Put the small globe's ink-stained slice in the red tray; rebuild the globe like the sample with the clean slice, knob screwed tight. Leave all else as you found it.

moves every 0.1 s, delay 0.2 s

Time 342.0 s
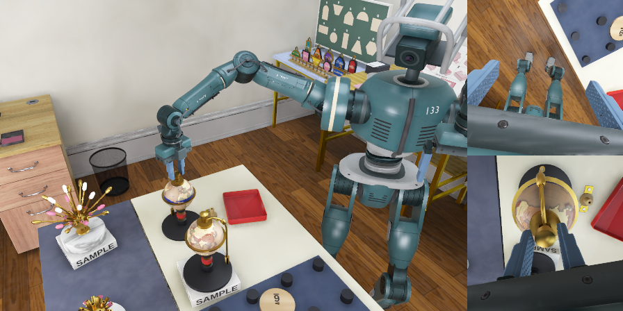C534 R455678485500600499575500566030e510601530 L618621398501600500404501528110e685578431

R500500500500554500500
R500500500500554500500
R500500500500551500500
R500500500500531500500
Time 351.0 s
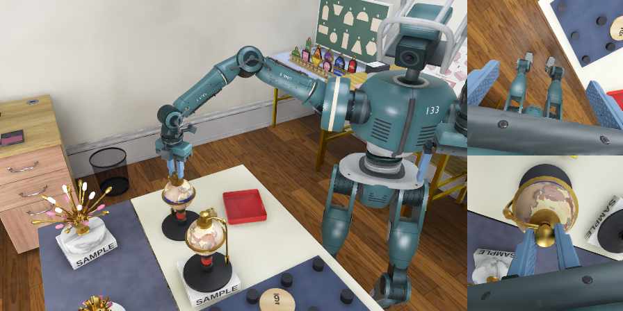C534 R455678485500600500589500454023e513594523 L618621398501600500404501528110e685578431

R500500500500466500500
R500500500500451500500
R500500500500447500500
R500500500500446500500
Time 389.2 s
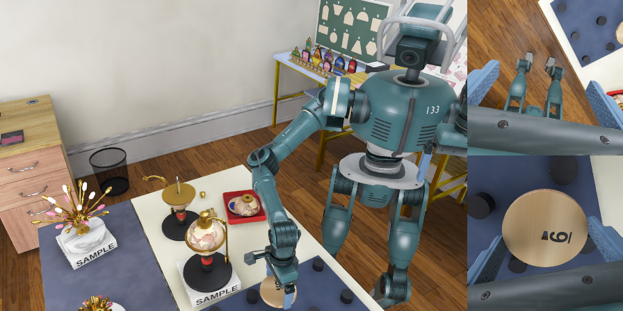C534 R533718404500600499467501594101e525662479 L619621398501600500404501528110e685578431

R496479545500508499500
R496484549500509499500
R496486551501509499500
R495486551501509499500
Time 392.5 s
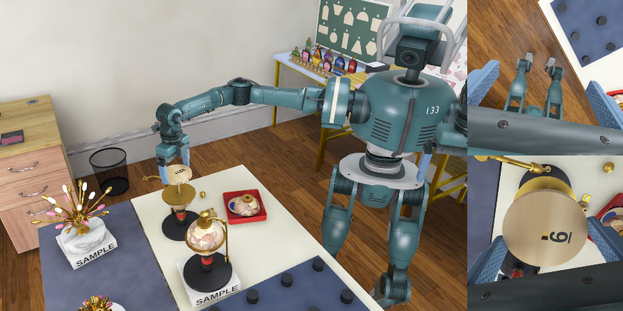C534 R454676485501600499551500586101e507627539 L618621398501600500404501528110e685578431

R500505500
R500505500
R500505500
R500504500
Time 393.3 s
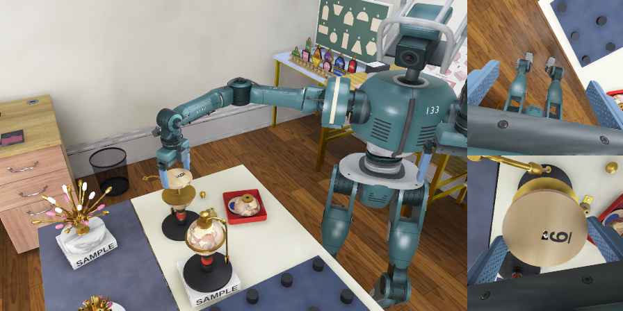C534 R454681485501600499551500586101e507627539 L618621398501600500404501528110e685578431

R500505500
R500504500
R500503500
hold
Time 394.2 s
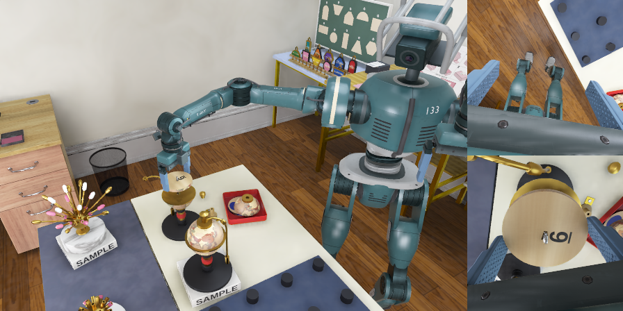C534 R454683485501600499551500586101e507627539 L618621398501600500404501528110e685578431

R500519500
R500519501
R500517500
R500512500
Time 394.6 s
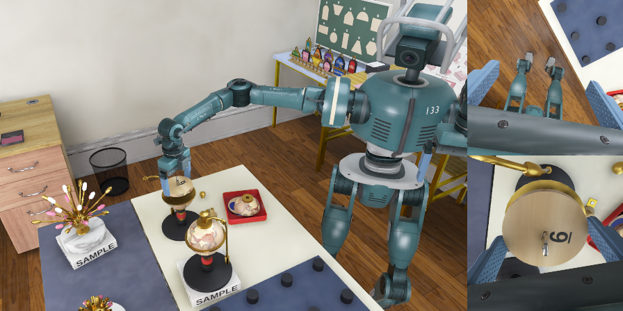C534 R454690485501600499551500586101e506628538 L618621398501600500404501528110e685578431

R500508500500501500510
hold
R500501500500500500500
hold
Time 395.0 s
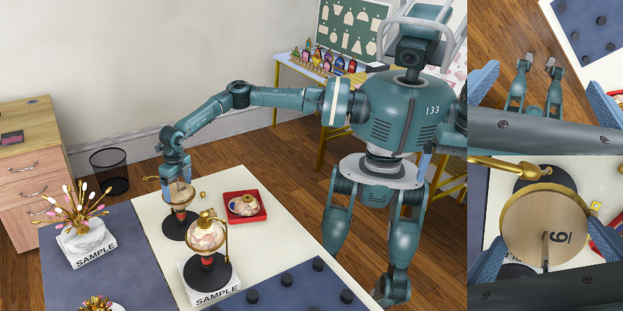C534 R454696485501600499552500586104e506629538 L618621398501600500404501528110e685578431

hold
hold
R500493500
R500485500
R500474500
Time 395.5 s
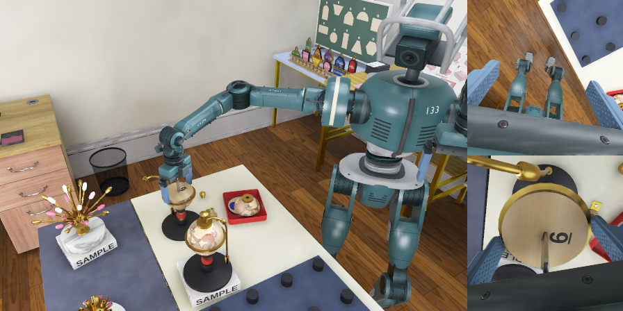C534 R454696485501600499552500586110e506629538 L619621398501600500404501528110e685578431

R500465500
R500459500
R503459501
R515468506
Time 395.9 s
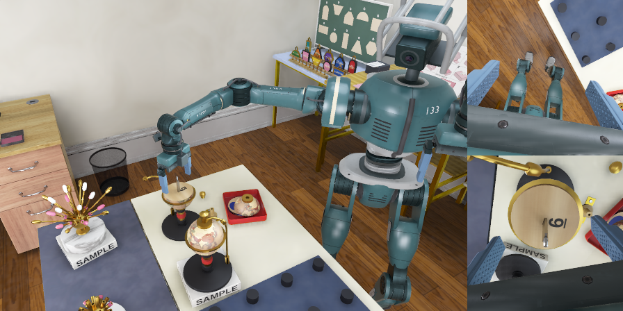C534 R454683485500600499552500586110e507627539 L619621398501600500404501528110e685578431

R528481511500499500500e511467526
R538500515500498500500
R544516517
R546523518500499499500
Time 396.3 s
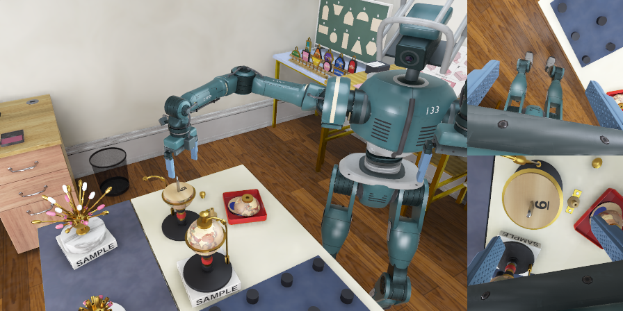C534 R463671488500600499551501586110e509618545 L619621398501600500404501528110e685578431

R546524518
R546523518500499499500
R545523518
R544524517500499499500
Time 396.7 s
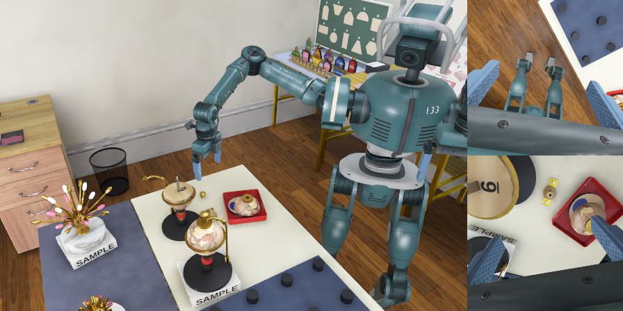C534 R483681496500600500549500587110e518605557 L619621398501600500404501528110e685578431

R542525516500498499500e512491511
R537529515e507496507
R531532512
R524535509
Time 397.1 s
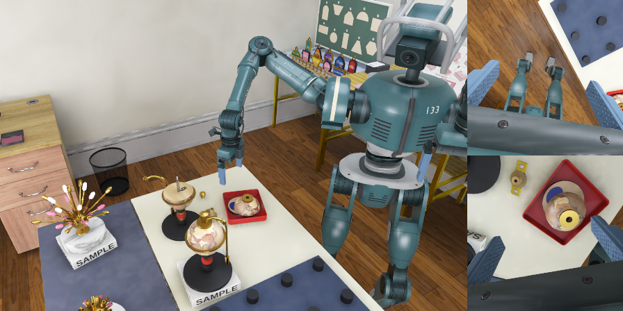C534 R502692503500600499547500588110e525598563 L619620398501600500404501528110e685578431

R517537507500499500500
R511537505
R507534503
R503526502
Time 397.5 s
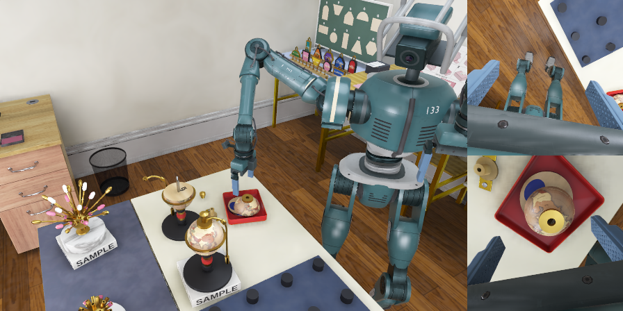C534 R511706507500600499547500588110e523600561 L619621398501600500404501528110e685578431

R500517501
R500508500
R500502500
hold
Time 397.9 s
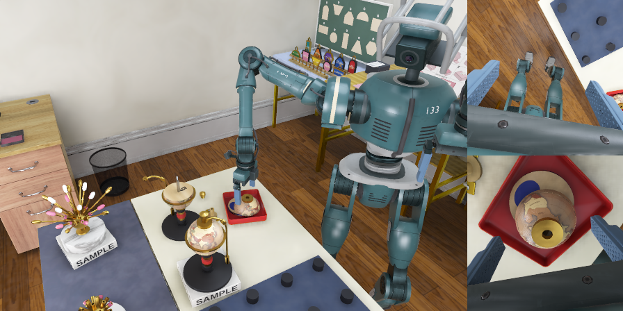C534 R512718508501600499547500588110e518605557 L618621398501600500404501528110e685578431

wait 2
R502505498
R505510497
R507518496
R507523496
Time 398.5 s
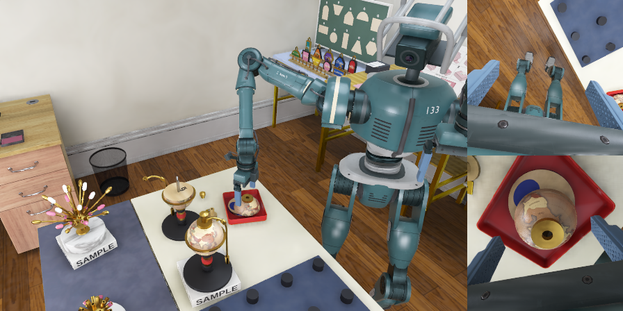C534 R513719507500600499547500588110e517606556 L619621398501600500404501528110e685578431

R504524498
R501520500
R500515501
R500509500
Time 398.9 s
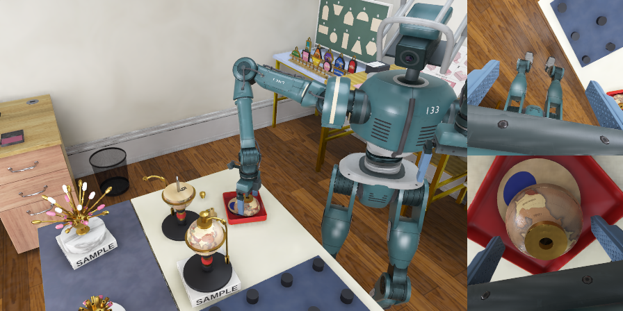C534 R515729506500600499547500588110e513613552 L618621398501600500404501528110e685578431

R500504500
hold
hold
R500500500500500500494
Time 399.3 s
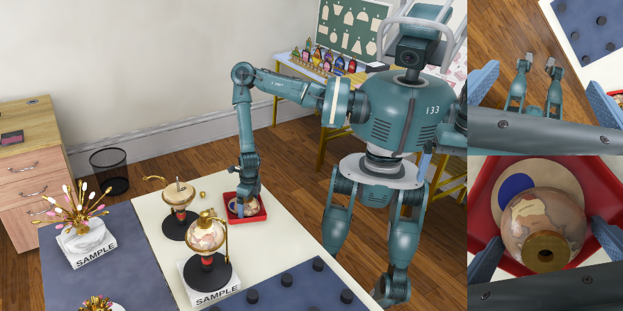C534 R515733506500600499547500588110e511616550 L618621398501600500404501528110e685578431

hold
R500500500500500500494
hold
R500500500500500500494
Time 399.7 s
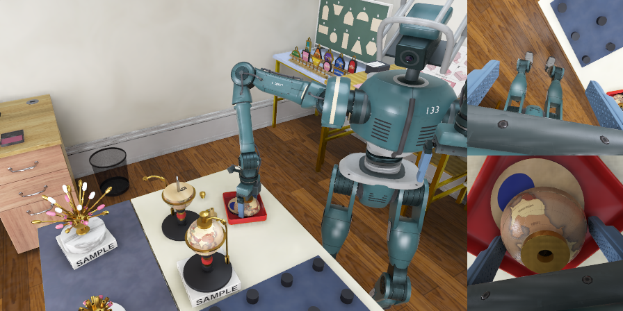C534 R515733506500600499547500588101e511616550 L619621398501600500404501528110e685578431

hold
R500500500500500500494
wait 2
R500497500
R500493500
R500487499
R500481499
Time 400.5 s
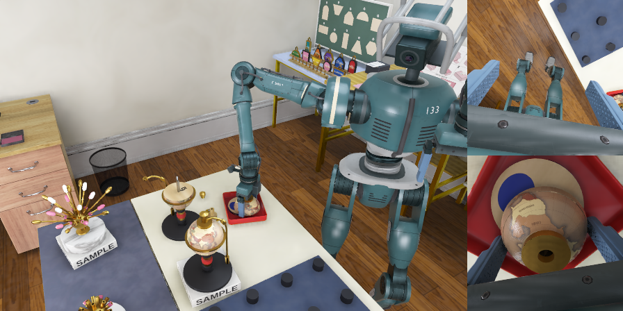C534 R515732506500600499547500588100e511616550 L618621398501600500404501528110e685578431

R500473500
R500467500e514481516
R500463500
R500460499
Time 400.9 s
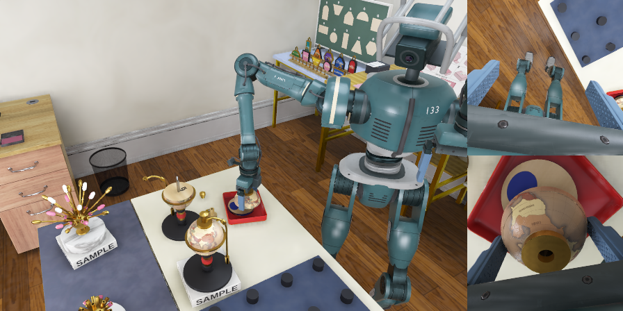C534 R515722506500600499547500588100e514610553 L618621398501600500404501528110e685578431

R499457499
R497458499
R493458497500498500500
R489459495500497499500
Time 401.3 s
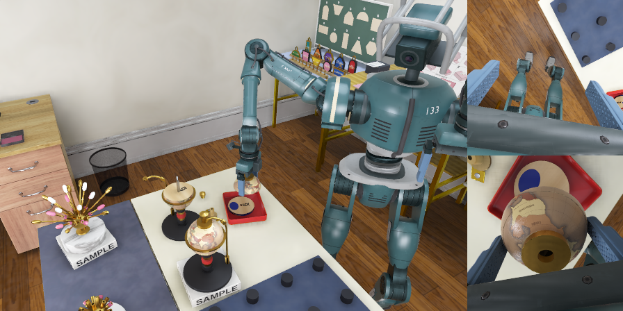C534 R515704506500600499547500588100e523600561 L618621398501600500404501528110e685578431

R483460494500496499500e511495510
R477463492500495500500e504501506
R470468489500493500500e496506500
R464475487500491500500
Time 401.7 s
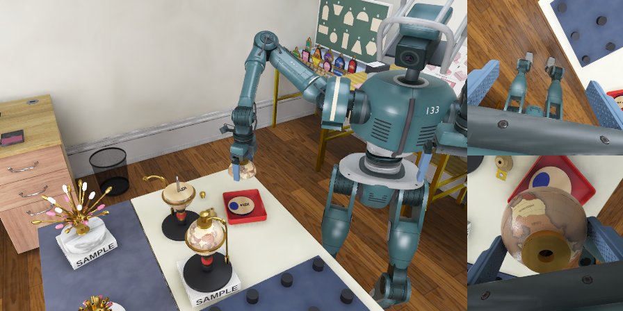C534 R510688504501600499543500590100e530595566 L619621398501600500404501528110e685578431

R459482485500490500500
R456488484500490501500
R455495484500490501500
R454499484500489501500
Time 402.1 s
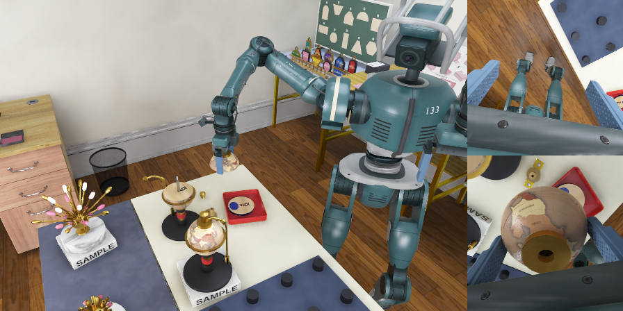C534 R492675498502600500529500596100e525599563 L619621398501600500404501528110e685578431

R454502484500489501500
R455503485500489501500
R460503487500490501500
R466503488500492501500
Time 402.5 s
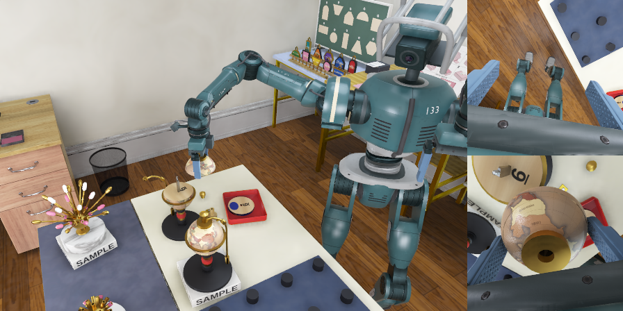C534 R475675491501600499515500599100e515608554 L618621398501600500404501528110e685578431

R473502491500494501500
R479502493500495501500
R487501495500497501500
R493501497
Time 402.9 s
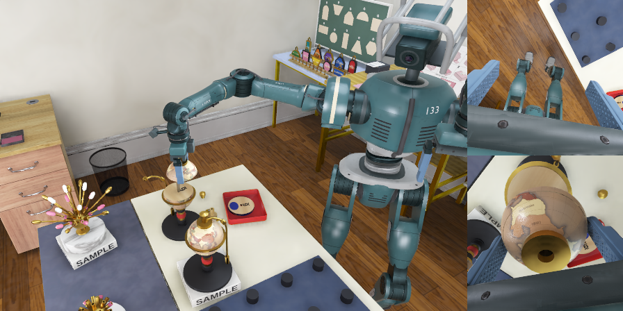C534 R459676486501600499501501600100e508620543 L618621398501600500404501528110e685578431

R496500499
hold
R500499500500499500500
hold
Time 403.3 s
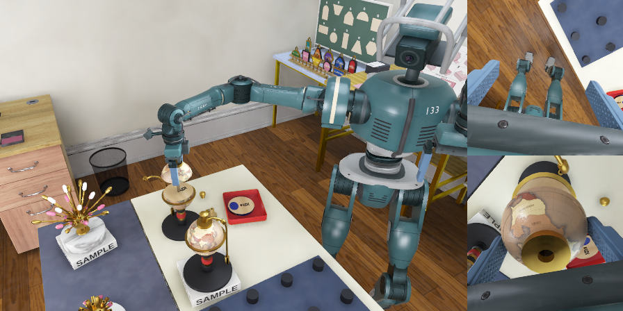C534 R456676485501600499499501600100e507625540 L618621398501600500404501528110e685578431

hold
R500500500
R500501500
R500503500
R499504500500501500500
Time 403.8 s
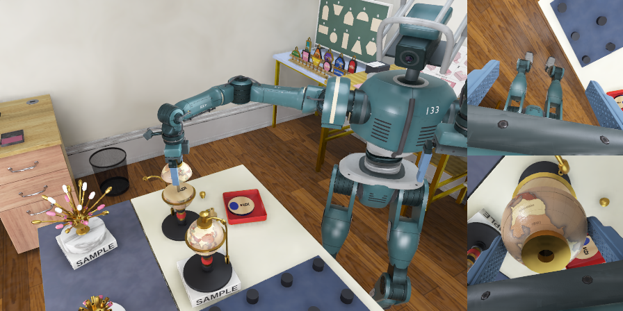C534 R456676485501600499498501600100e507625540 L618621398501600500404501528110e685578431

R499504500
R500505500
R500505500
R500505500
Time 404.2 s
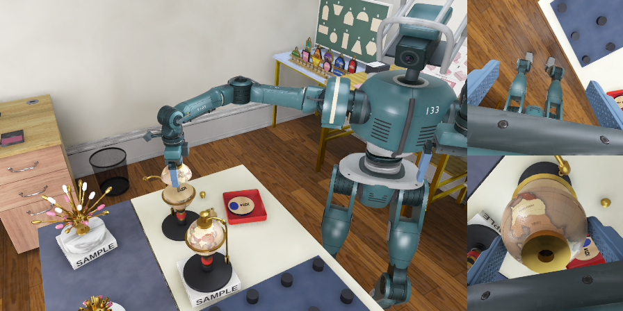C534 R455678485501600499499501600100e507626539 L618621398501600500404501528110e685578431

R500505500
R500505500
R500505500
R500505500
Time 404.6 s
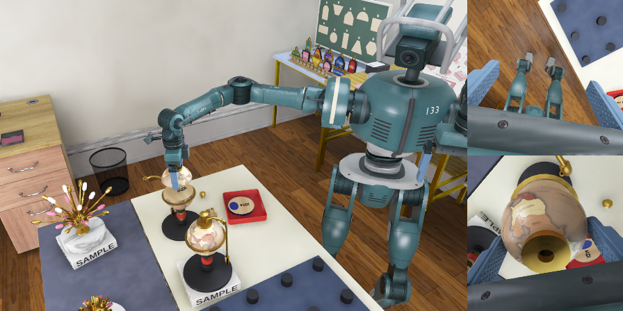C534 R455681485501600499499501600100e507626539 L618621398501600500404501528110e685578431

R500505500
R500505500
R500505500
R500504500
